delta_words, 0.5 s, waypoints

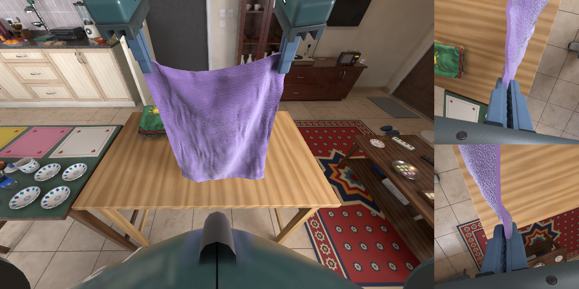R 136 117 346, 11 96 24, -1 -24 97, 3. L -143 115 344, 0 97 25, 1 25 -97, 3. Base. Head 0 45. Camera 1429, 0 71 71, 100 0 0

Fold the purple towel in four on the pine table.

R left 2 up 1 tipaway 0 close 3 L left 1 tipaway 0 close 3 B497458499
